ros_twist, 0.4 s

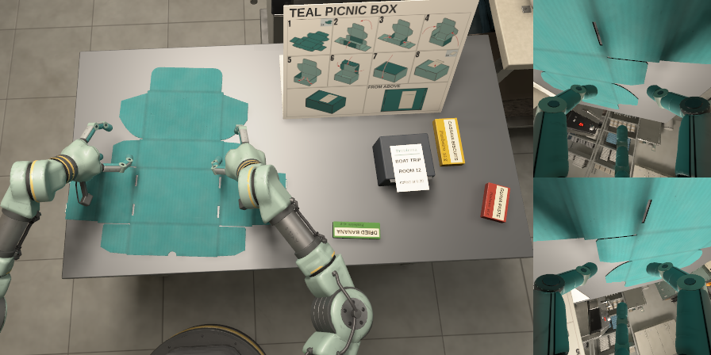R 737 -193 73, 58 23 -78, 38 77 51, 79, tips 0 -48 147, 41 24 147, -41 23 147. L 759 112 74, 54 -30 -79, -28 82 -50, 80, tips 0 48 147, 42 -24 146, -42 -24 146. Base. Camera 419 -253 1016, 25 -1 -97, -5 -100 0

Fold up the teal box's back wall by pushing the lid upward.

right_twist: {linear: {x: -0.003, y: 0.001, z: -0.084}, angular: {x: 0.00, y: 0.00, z: 0.00}}
right_gripper: {position: 0.080}
right_thumb: {thumb_x: 0.000, thumb_y: 0.000, thumb_z: 0.000}
right_index: {index_x: 0.000, index_y: 0.000, index_z: 0.000}
right_middle: {middle_x: 0.000, middle_y: 0.000, middle_z: 0.000}
left_twist: {linear: {x: -0.002, y: 0.002, z: -0.085}, angular: {x: 0.00, y: 0.00, z: 0.00}}
left_gripper: {position: 0.080}
left_thumb: {thumb_x: 0.000, thumb_y: 0.000, thumb_z: 0.000}
left_index: {index_x: 0.000, index_y: 0.000, index_z: 0.000}
left_middle: {middle_x: 0.000, middle_y: 0.000, middle_z: 0.000}
cmd_vel: {linear: {x: 0.000, y: 0.000}, angular: {z: 0.000}}
